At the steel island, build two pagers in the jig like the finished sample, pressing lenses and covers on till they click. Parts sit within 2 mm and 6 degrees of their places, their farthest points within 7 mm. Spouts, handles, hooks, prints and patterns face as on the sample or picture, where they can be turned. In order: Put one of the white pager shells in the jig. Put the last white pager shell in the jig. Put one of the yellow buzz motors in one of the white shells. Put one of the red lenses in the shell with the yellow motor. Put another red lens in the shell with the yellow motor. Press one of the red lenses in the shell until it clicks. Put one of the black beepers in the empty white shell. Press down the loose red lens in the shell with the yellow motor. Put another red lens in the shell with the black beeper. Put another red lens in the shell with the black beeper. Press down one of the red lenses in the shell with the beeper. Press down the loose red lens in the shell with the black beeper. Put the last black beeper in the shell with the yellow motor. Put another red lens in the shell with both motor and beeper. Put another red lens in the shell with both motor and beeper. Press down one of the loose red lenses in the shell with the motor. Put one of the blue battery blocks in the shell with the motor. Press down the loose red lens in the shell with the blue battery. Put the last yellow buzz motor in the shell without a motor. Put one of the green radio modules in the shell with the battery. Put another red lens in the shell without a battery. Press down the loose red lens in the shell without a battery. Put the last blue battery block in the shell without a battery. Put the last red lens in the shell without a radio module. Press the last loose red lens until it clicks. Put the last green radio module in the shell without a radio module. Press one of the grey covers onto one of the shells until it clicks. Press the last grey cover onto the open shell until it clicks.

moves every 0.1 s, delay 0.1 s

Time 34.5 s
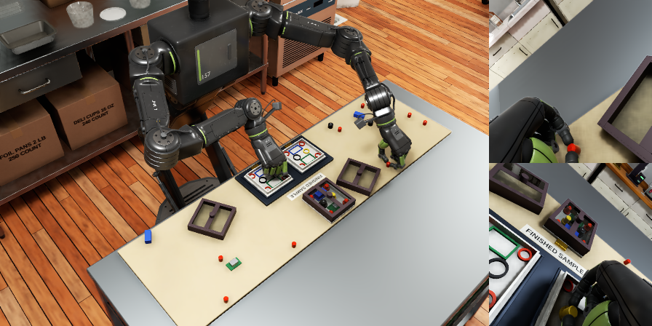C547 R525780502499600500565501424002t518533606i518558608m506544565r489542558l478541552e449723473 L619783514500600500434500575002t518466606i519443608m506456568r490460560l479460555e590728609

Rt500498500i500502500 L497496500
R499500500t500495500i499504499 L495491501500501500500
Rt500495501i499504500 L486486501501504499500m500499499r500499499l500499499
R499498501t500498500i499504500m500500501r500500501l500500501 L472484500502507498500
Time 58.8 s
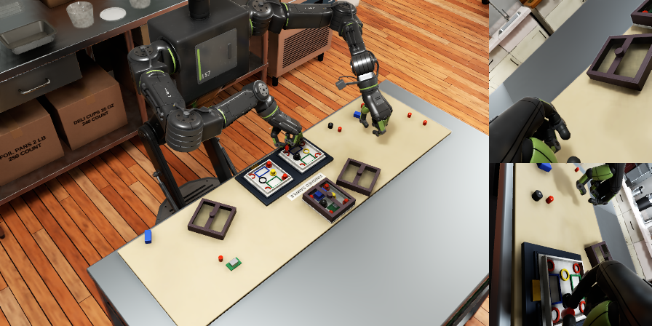C547 R538774523500596473600500501002t517534606i518557608m506545564r490543557l478542552e464711478 L608773543500600500446500584012t518472606i517434608m506457574r490460566l479461560e589722641

L546500518500492500500
L545501518500492500500
L545502518500492499500
L545503518500492499500
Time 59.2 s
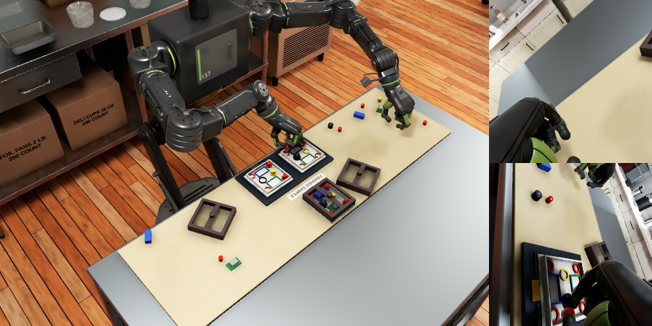C547 R538774523500596473600500501002t517534606i518557608m506545564r490543557l478542552e464711478 L631774553500600500435500576012t518472606i517434608m506457574r490460566l479461560e589721643

L545503517500491499500
L545504517500492499500
L542505516500493499500
L530507512500494499500
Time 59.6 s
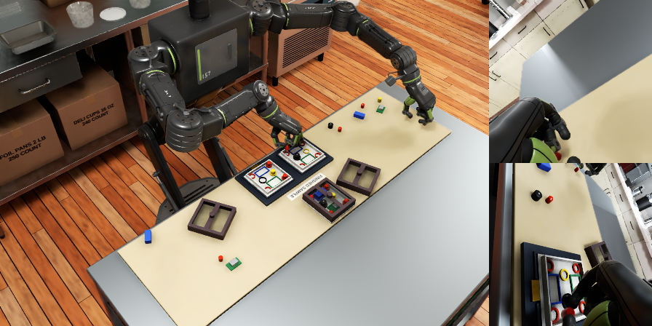C547 R538774523500596473600500501002t517534606i518557608m506545564r490543557l478542552e464711478 L652776561500600500426500567012t518472606i517434608m506457574r490460566l479461560e590722640

L516507507500496499500
L506504503
hold
hold
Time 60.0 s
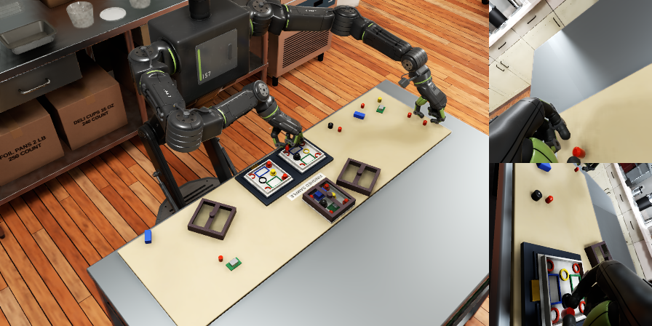C547 R538774523500596473600500501002t517534606i518557608m506545564r490543557l478542552e464711477 L661779565501600500422500563012t518472606i517434608m506457574r490460566l479461560e590724636

L498498500500500500500
hold
hold
hold
